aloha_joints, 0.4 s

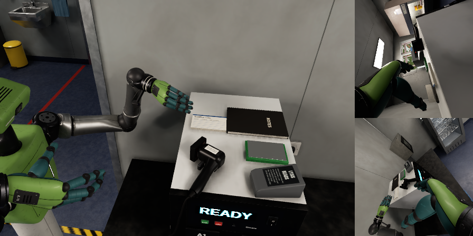R joints 107 62 -34 102 104 -90 115, 414 -245 1540, 24 95 -21, 88 -31 -37, 96, tips 15 -12 123, 21 106 124, 4 106 125, -13 107 122, -28 104 102. L joints 69 29 -14 105 55 -76 -59, 631 198 1396, 94 7 -32, -15 97 -21, 96, tips 15 12 123, 21 -106 124, 4 -106 125, -13 -107 122, -28 -104 102. Camera 652 -642 1961, -5 80 -60, 100 6 0
[1.208, 0.506, -0.247, 1.839, 0.954, -1.325, -1.025, 1.00, 0.015, 0.012, 0.123, 0.021, -0.106, 0.124, 0.004, -0.106, 0.125, -0.013, -0.107, 0.122, -0.028, -0.104, 0.102, 1.862, 1.075, -0.596, 1.774, 1.807, -1.568, 2.015, 1.00, 0.015, -0.012, 0.123, 0.021, 0.106, 0.124, 0.004, 0.106, 0.125, -0.013, 0.107, 0.122, -0.028, 0.104, 0.102]

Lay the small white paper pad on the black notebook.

[1.398, 0.440, -0.354, 1.527, 1.105, -1.487, -1.140, 1.00, 0.015, 0.012, 0.123, 0.021, -0.106, 0.124, 0.004, -0.106, 0.125, -0.013, -0.107, 0.122, -0.028, -0.104, 0.102, 1.861, 1.076, -0.595, 1.774, 1.808, -1.567, 2.015, 1.00, 0.015, -0.012, 0.123, 0.021, 0.106, 0.124, 0.004, 0.106, 0.125, -0.013, 0.107, 0.122, -0.028, 0.104, 0.102]
